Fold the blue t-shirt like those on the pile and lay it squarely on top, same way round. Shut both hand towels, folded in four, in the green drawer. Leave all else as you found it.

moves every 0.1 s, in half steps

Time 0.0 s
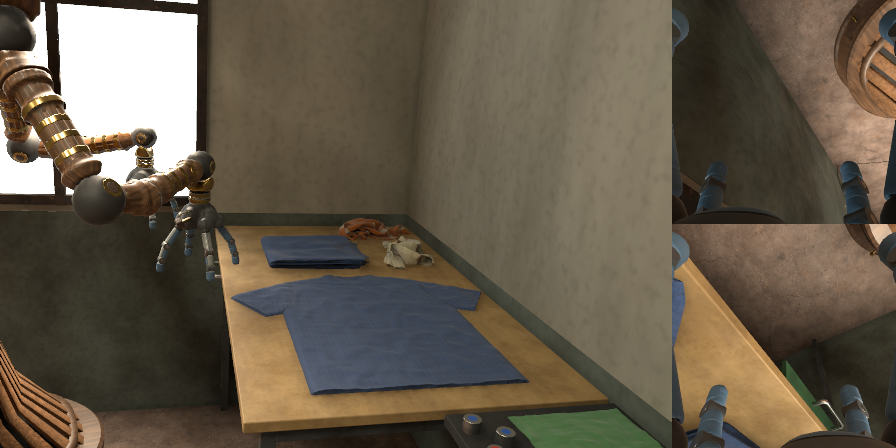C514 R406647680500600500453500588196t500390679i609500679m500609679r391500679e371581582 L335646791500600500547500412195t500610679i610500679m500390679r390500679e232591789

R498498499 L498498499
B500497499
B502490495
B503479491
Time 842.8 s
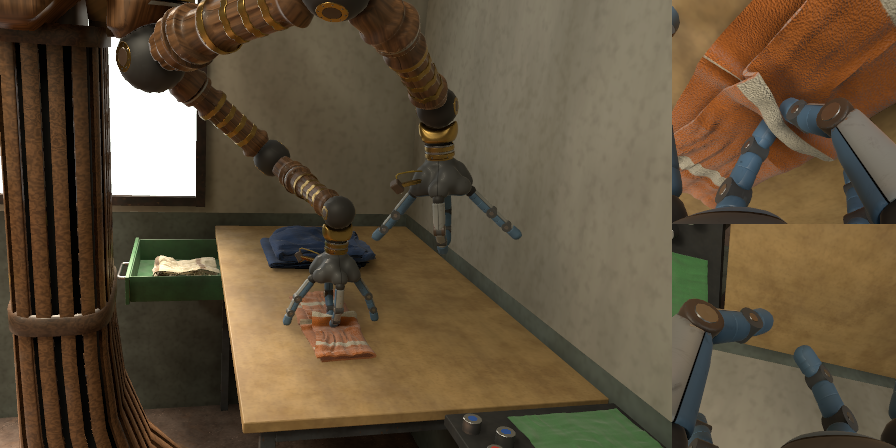C514 R557587568517598504526491596035t500473679i644500660m500527679r355500659e491471489 L502661628500600500475500597007t500508679i616500677m500481679r385500677e450574718

L497502500
hold
hold
hold
L496504502
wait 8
L497494500
L497490500
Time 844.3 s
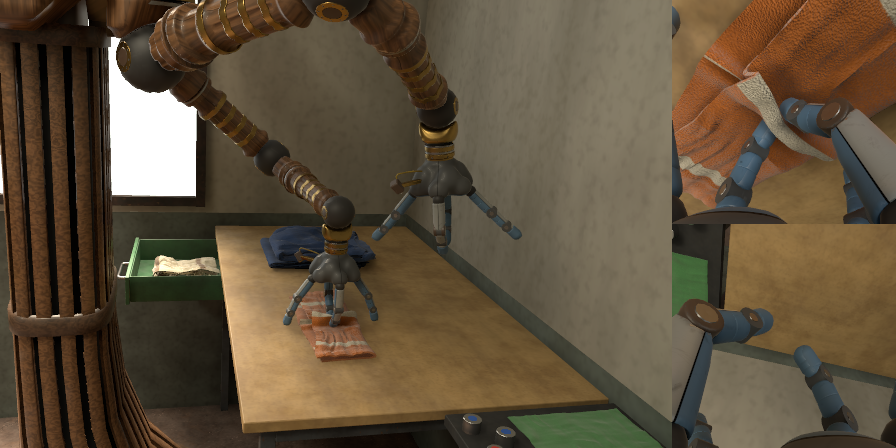C514 R557587568517598504526491596035t500473679i644500660m500527679r355500659e491471489 L502660628500600500475500597007t500508679i616500677m500481679r385500677e450574718

L497486500
L497482500
L499480502
L499480502
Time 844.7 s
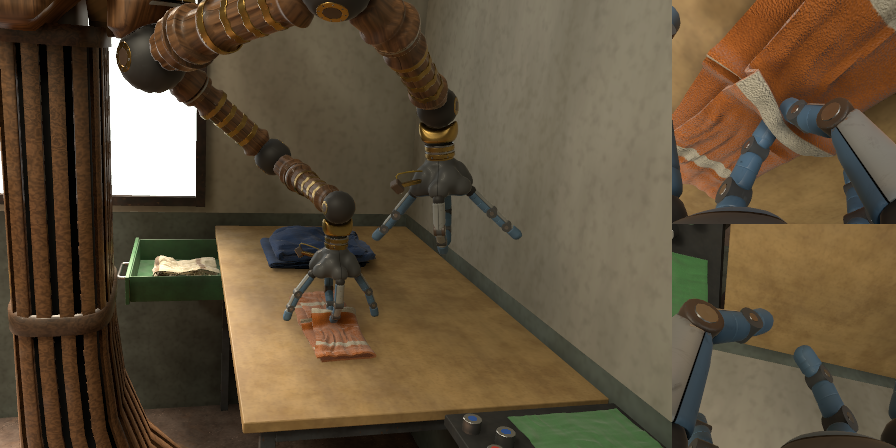C514 R557587568517598504526491596035t500473679i644500660m500527679r355500659e491471489 L502657628500600500475500597007t500508679i616500677m500482679r385500677e451573718

L499478502
R497498500 L497476500
L496476502
L498478503
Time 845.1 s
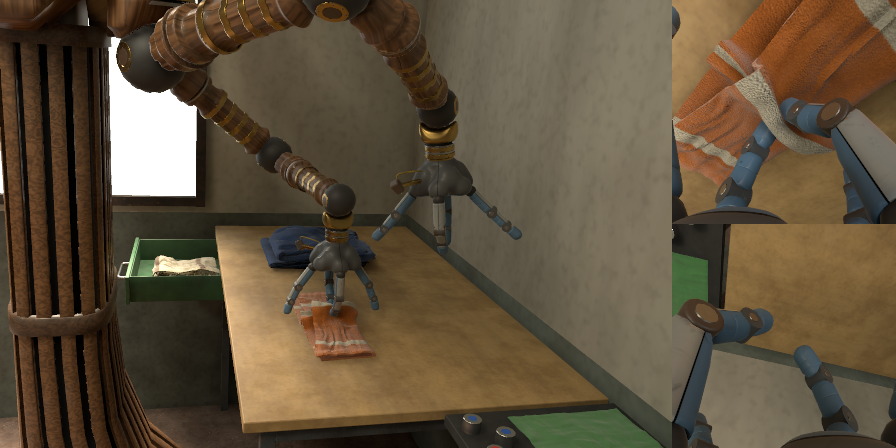C514 R557587568517598504526491596035t500473679i644500660m500527679r355500659e491471489 L502652628500600500475500597007t500508679i616500677m500482679r385500677e451572719

L499478502
L498478499
L497480500
L497482500
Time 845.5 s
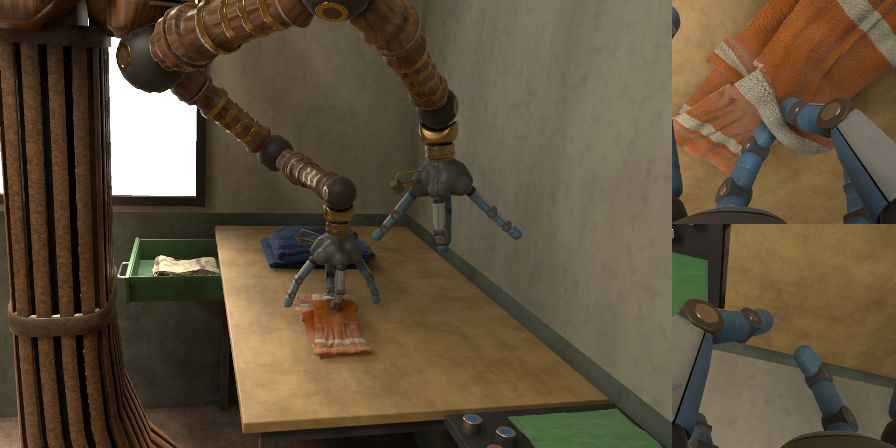C514 R557587568517598504526491596035t500473679i644500660m500527679r355500659e491471489 L502648628500600500475500597007t500508679i616500677m500482679r385500677e452570720

L497482500
L497484500
L499490502
hold
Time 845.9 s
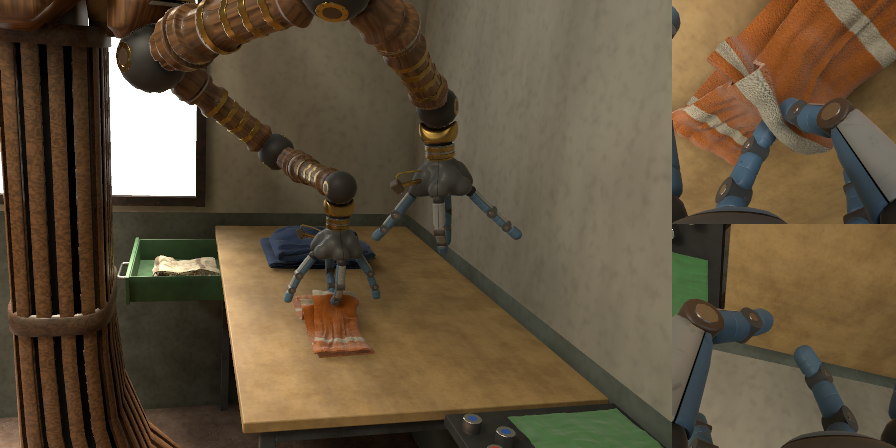C514 R557587568517598504526491596035t500473679i644500660m500527679r355500659e491471489 L502645628500600500475500597007t500508679i616500677m500482679r385500677e453570720

hold
hold
hold
R493494500500496500500 L496486502
R490492498500492500500 L496474502500502500500e509484504
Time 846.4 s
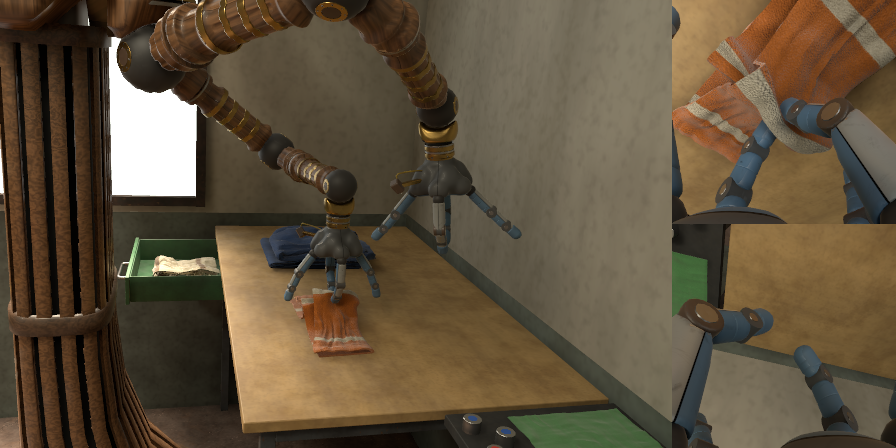C514 R557587568517598505524491597035t500473679i644500660m500527679r355500659e490470488 L502643628500600500475500597007t500508679i616500677m500482679r385500677e453569720

R489490495498492499500 L498468503e511482505
R488490496498490499500 L498468503e509486504
R486490495497490500500e496510492 L496468502e508490503
R486490495497490500500e495518487 L496466502e509488501
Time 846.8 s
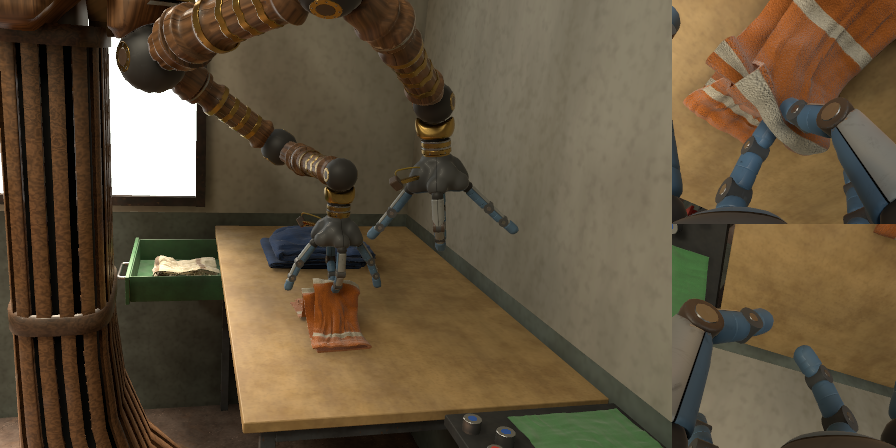C514 R555585566517598504517493598035t500473679i644500660m500527679r355500659e488470486 L502636629500600500476500597007t500508679i616500677m500482679r385500677e455566722

R487490494500488500500e493520483 L498464503e509486501
R486488492498488499500e493518483 L499462502e510484502
R486488492497488500500 L497462500
R485488494497488500500 L496462502
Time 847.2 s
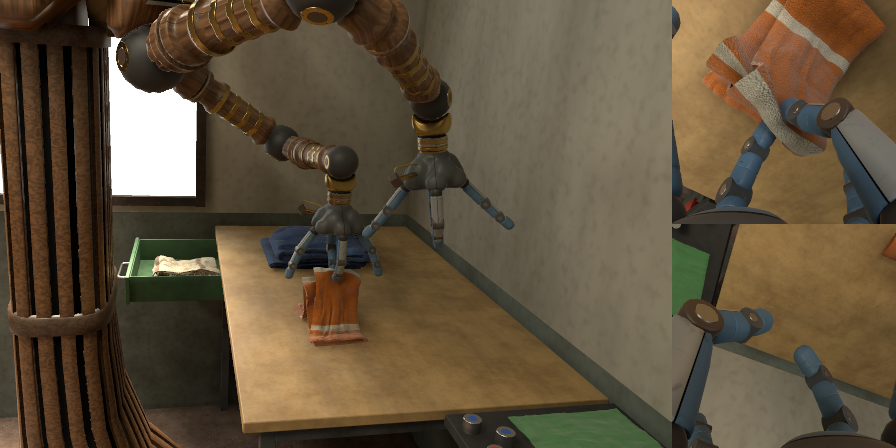C514 R553583564516599505508494599035t500473679i644500660m500527679r355500659e486472482 L502629629500600500476500597007t500508679i616500677m500482679r385500677e456563723

R485486494497486500500 L498460503
R483486493498486499500 L498458503
R484486491498486499500 L499456502
R482486490497486500500 L497456500
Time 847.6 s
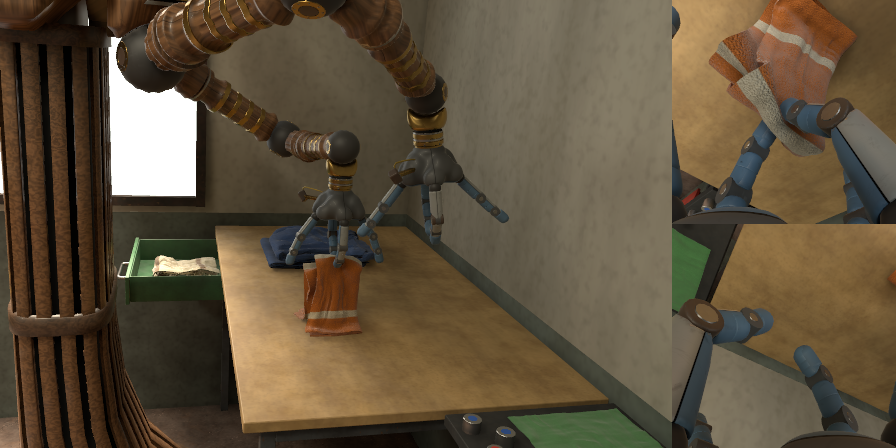C514 R549580562516599505496496600035t500473679i644500660m500527679r355500659e483471480 L502619629500600500476500597007t500508679i616500677m500482679r385500677e458560723

R481486492497486500500 L499456502
R483486493497486500500 L502452504499498502500e516474501
R483486493497484500500 L505450506500494500500e523454509
R483486493497484500500e490512486 L507448507500494500500e526440511
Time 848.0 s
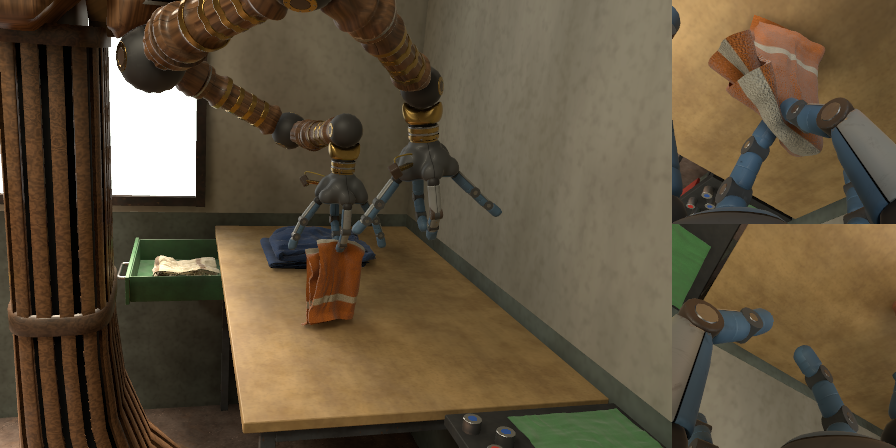C514 R546577560515599505485498599035t500473679i644500660m500527679r355500659e480469478 L503609630500600500473500596007t500508679i616500677m500482679r385500677e462554724

R481486492497486500500e489522480 L510446510500494500500e523446509
R482486490498486499500e488522482 L513448509500494500500e520446509
R482486490498484499500e489510488 L515452510499494502500e520442509
R481486492497484500500e491500491 L516456511499494502500e516450509
